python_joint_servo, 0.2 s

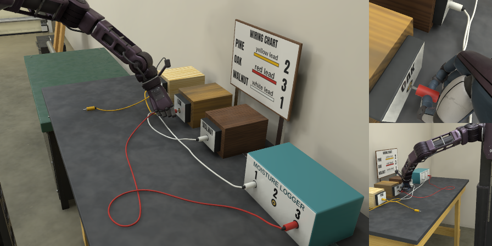R joints 65 51 142 73 -89 -25 66, 50 -674 38, 25 -45 -86, -96 4 -29, 3, tips 15 27 90, 15 47 92, 5 38 53, -9 36 47, -18 35 43. Torso joints 776. Base. Camera -967 -229 586, 80 -38 -46, -43 -90 2
arm.servo_j([1.130, 0.883, 2.487, 1.271, -1.551, -0.433, 1.155])
arm.gripper.move(0.003)
arm.move_thumb(0.015, 0.027, 0.090)
arm.move_index(0.015, 0.047, 0.092)
arm.move_middle(0.005, 0.038, 0.053)
arm.move_ring(-0.009, 0.036, 0.047)
arm.move_little(-0.018, 0.035, 0.043)
torso.move(0.776)
base.move(0.000, 0.000, 0.000)

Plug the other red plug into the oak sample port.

arm.servo_j([1.125, 0.881, 2.486, 1.268, -1.548, -0.435, 1.158])
arm.gripper.move(0.000)
arm.move_thumb(0.017, 0.043, 0.082)
arm.move_index(0.019, 0.032, 0.081)
arm.move_ring(-0.009, 0.035, 0.047)
arm.move_little(-0.018, 0.034, 0.044)
